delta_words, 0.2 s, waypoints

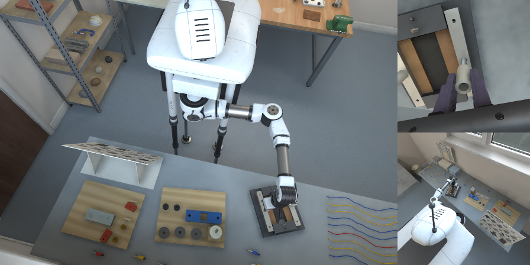R 371 1157 244, 0 100 0, -98 0 -18, 21. Base. Camera 1284, 3 87 49, 100 -3 0

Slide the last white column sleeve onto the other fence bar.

R down 24 tipaway 0 close 20 B500500500
